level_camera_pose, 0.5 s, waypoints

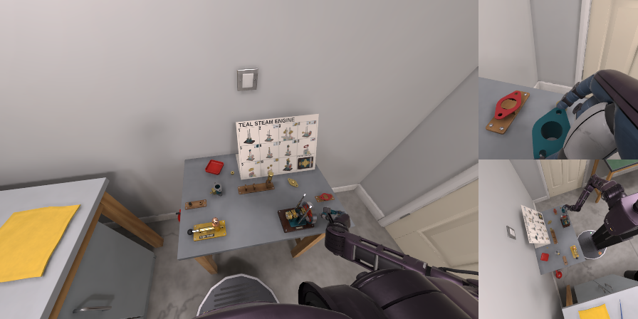R 375 646 272, -7 76 64, 99 -1 13, 38, tips 12 5 105, 13 75 105, 5 37 53, -8 35 48, -18 34 44. Base. Camera 710, 0 75 66, 100 0 0
R594662318493576564599499513038t500500500i500500500m500500500r500500500l500500500 B500500500

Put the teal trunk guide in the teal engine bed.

R589649331473561575595505530024t501519499i501481499m500500499r499501499
